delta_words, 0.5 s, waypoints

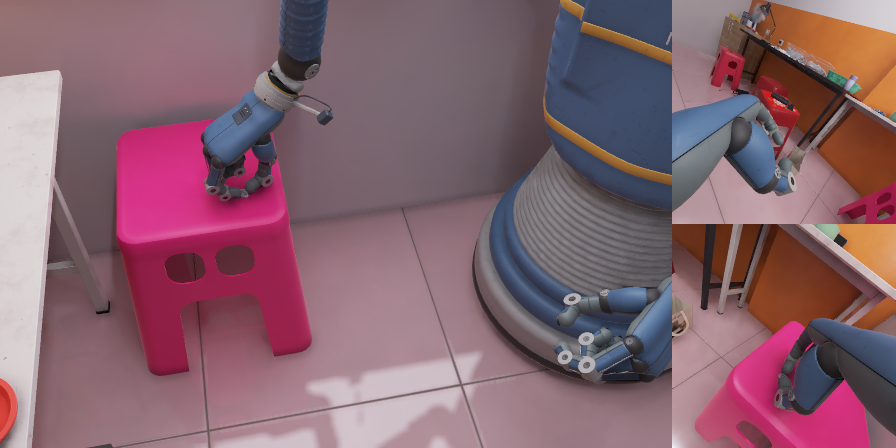R -206 1110 1037, -4 100 -2, -90 -5 -43, 0, tips 30 56 176, 33 91 178, 11 71 107, -19 67 95. L 356 1032 637, -85 48 21, 27 6 96, 19, tips 29 -44 176, 31 -106 178, 11 -71 119, -18 -65 107. Camera 1573, -1 76 65, 100 1 0

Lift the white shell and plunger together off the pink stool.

R up 12 open 1t501502499i500497499m500500500r500500500 L right 0 tipaway 0 close 1t500500500i499500500m500500500r500500501
